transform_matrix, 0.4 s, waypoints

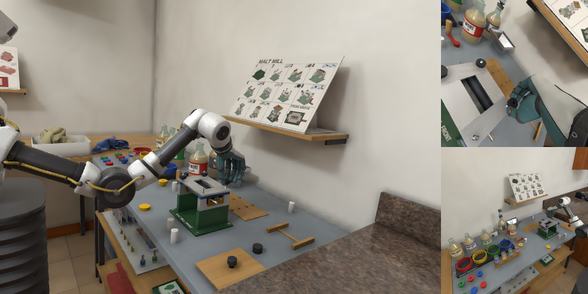R 683 -270 167, 8 1 -100, 89 45 8, 18, tips 15 31 125, 21 64 125, 4 64 125, -13 59 122, -28 61 109. Base. Camera 150 -970 471, 57 80 -22, 82 -56 8
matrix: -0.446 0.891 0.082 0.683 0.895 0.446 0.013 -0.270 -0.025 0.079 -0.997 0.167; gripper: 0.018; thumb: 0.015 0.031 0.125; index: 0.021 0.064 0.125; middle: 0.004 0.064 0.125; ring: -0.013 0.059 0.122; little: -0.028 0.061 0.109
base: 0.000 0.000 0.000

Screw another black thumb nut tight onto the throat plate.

matrix: -0.446 0.891 0.082 0.683 0.895 0.446 0.012 -0.270 -0.026 0.079 -0.997 0.155; gripper: 0.004; thumb: 0.016 0.045 0.120; index: 0.021 0.057 0.123; middle: 0.004 0.058 0.123
base: 0.000 0.000 -0.001
